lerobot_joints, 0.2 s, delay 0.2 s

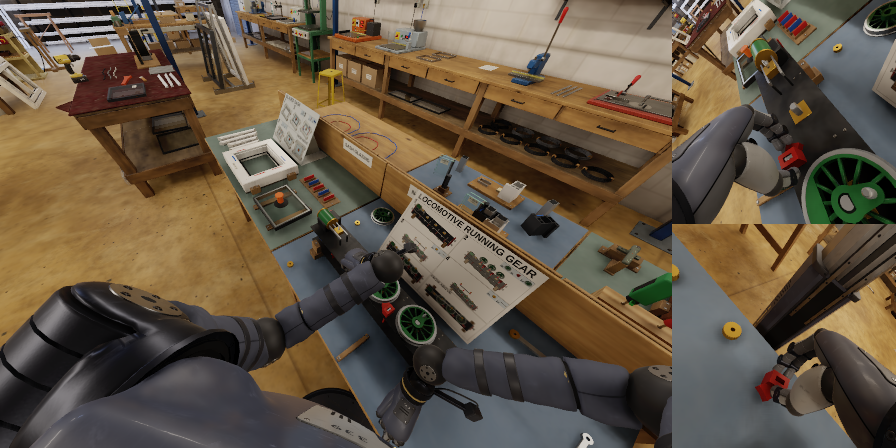R joints 61 25 -125 104 91 -51 -95, 193 -94 29, 1 0 -100, -98 20 -1, 13, tips 15 33 124, 24 61 125, 6 60 125, -10 40 63, -21 39 56. L joints 15 3 -35 100 -27 -110 83, 477 135 140, 0 0 -100, -51 -86 0, 30, tips 15 -25 125, 24 -70 125, 7 -69 125, -10 -40 66, -22 -39 59. Torso joints 900. Base. Camera 120 35 770, 60 30 -74, 45 -89 0
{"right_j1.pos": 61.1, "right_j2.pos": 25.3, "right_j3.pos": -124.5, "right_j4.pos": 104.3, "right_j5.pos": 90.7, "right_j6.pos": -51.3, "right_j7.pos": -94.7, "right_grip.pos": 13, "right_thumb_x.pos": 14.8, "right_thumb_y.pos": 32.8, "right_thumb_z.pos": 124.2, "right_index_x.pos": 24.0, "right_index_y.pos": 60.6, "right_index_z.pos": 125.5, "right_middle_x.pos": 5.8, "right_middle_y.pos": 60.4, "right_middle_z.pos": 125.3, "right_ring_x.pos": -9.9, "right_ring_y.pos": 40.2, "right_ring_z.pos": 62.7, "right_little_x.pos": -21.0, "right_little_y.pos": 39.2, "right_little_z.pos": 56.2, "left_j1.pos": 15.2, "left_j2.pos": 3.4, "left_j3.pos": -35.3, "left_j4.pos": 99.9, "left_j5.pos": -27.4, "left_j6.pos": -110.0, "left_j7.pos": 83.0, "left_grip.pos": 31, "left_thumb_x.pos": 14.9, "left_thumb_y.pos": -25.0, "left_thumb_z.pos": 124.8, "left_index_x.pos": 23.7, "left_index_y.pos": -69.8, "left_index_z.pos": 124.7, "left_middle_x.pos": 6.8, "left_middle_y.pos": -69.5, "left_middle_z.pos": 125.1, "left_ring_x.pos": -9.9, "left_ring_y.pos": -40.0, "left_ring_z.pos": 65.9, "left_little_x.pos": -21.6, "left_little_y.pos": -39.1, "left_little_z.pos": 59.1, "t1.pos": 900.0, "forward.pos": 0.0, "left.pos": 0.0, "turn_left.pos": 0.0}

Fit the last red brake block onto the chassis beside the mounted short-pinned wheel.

{"right_j1.pos": 61.0, "right_j2.pos": 25.3, "right_j3.pos": -124.5, "right_j4.pos": 103.9, "right_j5.pos": 90.9, "right_j6.pos": -51.3, "right_j7.pos": -95.0, "right_grip.pos": 1, "right_thumb_x.pos": 16.8, "right_thumb_y.pos": 54.3, "right_thumb_z.pos": 116.7, "right_index_x.pos": 22.4, "right_index_y.pos": 50.0, "right_index_z.pos": 121.9, "right_middle_x.pos": 5.8, "right_middle_y.pos": 50.4, "right_middle_z.pos": 120.3, "right_ring_x.pos": -9.9, "right_ring_y.pos": 41.2, "right_ring_z.pos": 58.0, "right_little_x.pos": -20.9, "right_little_y.pos": 40.0, "right_little_z.pos": 52.8, "left_j1.pos": 18.4, "left_j2.pos": 2.8, "left_j3.pos": -30.4, "left_j4.pos": 104.9, "left_j5.pos": -27.9, "left_j6.pos": -115.1, "left_j7.pos": 74.6, "left_grip.pos": 40, "left_thumb_x.pos": 15.0, "left_thumb_y.pos": -20.7, "left_thumb_z.pos": 123.8, "left_index_x.pos": 23.7, "left_index_y.pos": -72.8, "left_index_z.pos": 124.9, "left_middle_x.pos": 6.8, "left_middle_y.pos": -73.8, "left_middle_z.pos": 125.1, "left_ring_x.pos": -9.9, "left_ring_y.pos": -40.0, "left_ring_z.pos": 66.2, "left_little_x.pos": -21.1, "left_little_y.pos": -39.2, "left_little_z.pos": 58.8, "t1.pos": 900.7, "forward.pos": 0.0, "left.pos": 0.0, "turn_left.pos": 0.0}
